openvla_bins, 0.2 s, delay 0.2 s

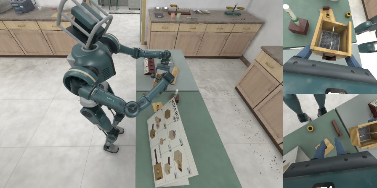R 104 -24 1004, -30 36 88, 31 -84 45, 31. L 171 -140 1175, -23 96 16, -96 -25 13, 93. Base. Camera 894, 2 -67 -74

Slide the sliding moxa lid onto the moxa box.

140 149 137 116 118 104 72 124 138 124 120 137 139 192 128 128 128
